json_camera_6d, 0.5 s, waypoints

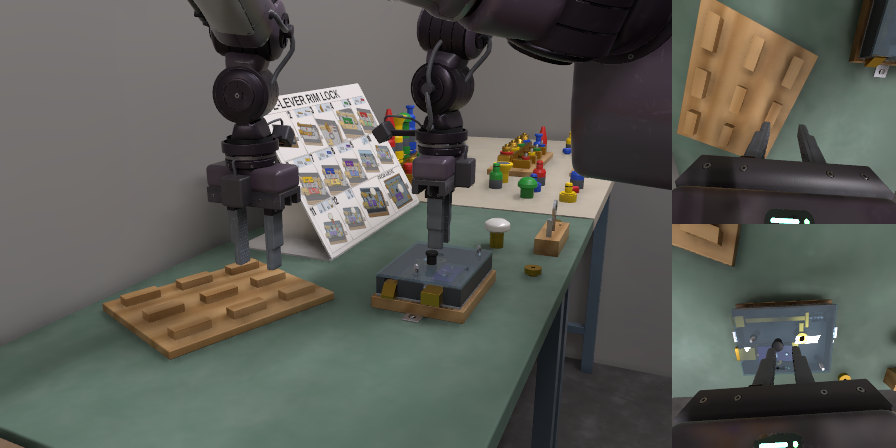R 146 18 892, 2 96 28, 43 -27 87, 23. L -101 42 814, 3 96 28, 88 11 -46, 39. Base. Camera 1208, -2 -96 -28
{"right": {"position": [0.146, 0.018, 0.892], "rotation": [-0.905, -0.101, 0.414, 0.426, -0.265, 0.865], "gripper": 0.023}, "left": {"position": [-0.101, 0.042, 0.814], "rotation": [0.475, -0.262, 0.840, 0.879, 0.108, -0.464], "gripper": 0.039}, "base": [0.000, 0.000, 0.000]}

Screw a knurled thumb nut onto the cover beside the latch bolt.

{"right": {"position": [0.245, 0.007, 0.935], "rotation": [-0.991, 0.063, -0.117, -0.130, -0.280, 0.951], "gripper": 0.039}, "left": {"position": [-0.100, 0.042, 0.814], "rotation": [0.475, -0.261, 0.840, 0.879, 0.108, -0.464], "gripper": 0.039}, "base": [0.000, 0.000, 0.000]}
